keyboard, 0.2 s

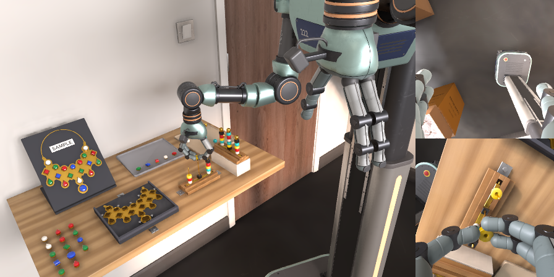R -86 634 982, 0 100 0, -93 0 37, 6, tips 0 -14 129, 12 4 129, -12 14 131. L 163 244 427, 0 100 0, -29 0 96, 126, tips 0 75 145, 12 -74 147, -12 -74 147. Base. Camera 739, -4 49 87, 100 8 0

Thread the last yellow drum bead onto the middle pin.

R> d1 f2 w2 x6
